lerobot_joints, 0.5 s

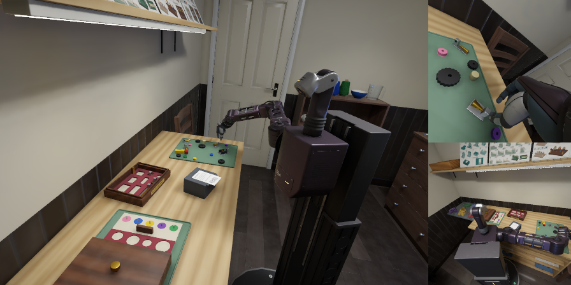R joints 77 117 -102 81 67 -42 57, 159 -720 62, 0 0 -100, 23 -97 0, 12, tips 13 22 104, 13 57 106, 5 36 62, -9 34 55, -18 33 50. Torso joints 652. Base. Camera 583 670 669, -25 -88 -41, -97 23 8
{"j1.pos": 76.8, "j2.pos": 117.4, "j3.pos": -101.6, "j4.pos": 80.8, "j5.pos": 66.9, "j6.pos": -42.0, "j7.pos": 57.3, "grip.pos": 15, "thumb_x.pos": 12.6, "thumb_y.pos": 22.0, "thumb_z.pos": 104.4, "index_x.pos": 12.6, "index_y.pos": 56.6, "index_z.pos": 105.5, "middle_x.pos": 5.2, "middle_y.pos": 36.1, "middle_z.pos": 61.8, "ring_x.pos": -8.7, "ring_y.pos": 34.3, "ring_z.pos": 55.2, "little_x.pos": -18.2, "little_y.pos": 33.0, "little_z.pos": 49.6, "t1.pos": 652.1, "forward.pos": 0.0, "left.pos": 0.0, "turn_left.pos": 0.0}

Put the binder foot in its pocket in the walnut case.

{"j1.pos": 76.7, "j2.pos": 117.1, "j3.pos": -101.5, "j4.pos": 80.8, "j5.pos": 66.8, "j6.pos": -42.2, "j7.pos": 57.6, "grip.pos": 15, "thumb_x.pos": 12.4, "thumb_y.pos": 22.4, "thumb_z.pos": 104.7, "index_x.pos": 12.4, "index_y.pos": 56.2, "index_z.pos": 105.5, "middle_x.pos": 5.1, "middle_y.pos": 36.0, "middle_z.pos": 61.5, "ring_x.pos": -8.8, "ring_y.pos": 34.1, "ring_z.pos": 54.9, "little_x.pos": -17.9, "little_y.pos": 33.0, "little_z.pos": 49.7, "t1.pos": 652.1, "forward.pos": 0.0, "left.pos": 0.0, "turn_left.pos": 0.0}
